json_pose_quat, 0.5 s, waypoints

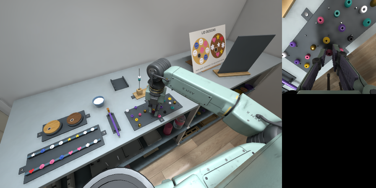R 519 -264 43, 0 0 -100, -70 -72 0, 17. Base. Head -28 45. Camera 228 -38 524, 63 -33 -71, -46 -89 0
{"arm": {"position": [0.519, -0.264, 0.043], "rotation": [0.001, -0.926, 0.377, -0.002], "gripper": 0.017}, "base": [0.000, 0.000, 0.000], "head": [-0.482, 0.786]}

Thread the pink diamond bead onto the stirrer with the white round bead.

{"arm": {"position": [0.592, -0.267, 0.141], "rotation": [0.001, -0.968, 0.252, 0.000], "gripper": 0.011}}
